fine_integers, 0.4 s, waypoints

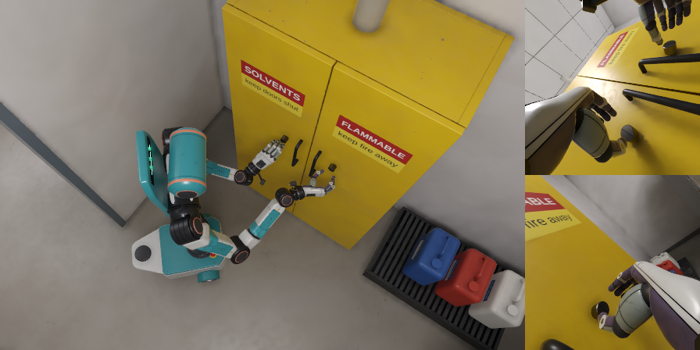R 669 -12 1008, 71 71 0, 71 -71 0, 42, tips 15 19 122, 21 76 123, 4 76 123, -12 77 120, -28 78 107. L 483 172 1006, 70 71 0, -36 35 -87, 42, tips 15 -19 122, 21 -76 123, 4 -76 123, -12 -76 120, -27 -76 107. Camera 225 -640 2613, 9 39 -92, 98 -19 1
66890,-1192,100796,-17590,-7316,-17609,4179,1523,1919,12167,2094,7581,12290,404,7616,12259,-1242,7653,11981,-2769,7817,10697,48292,17234,100607,-12552,9585,-2028,4208,1527,-1892,12210,2094,-7583,12289,407,-7615,12261,-1243,-7644,11972,-2696,-7602,10693

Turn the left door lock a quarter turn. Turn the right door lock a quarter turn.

67317,-839,100548,-17610,-7312,-17593,4232,1531,1851,12184,2115,7624,12310,402,7625,12304,-1244,7634,11978,-2763,7884,10694,48768,17589,100389,-12553,9592,-2012,4224,1518,-1839,12180,2115,-7625,12310,406,-7614,12303,-1245,-7627,11969,-2677,-7684,10693
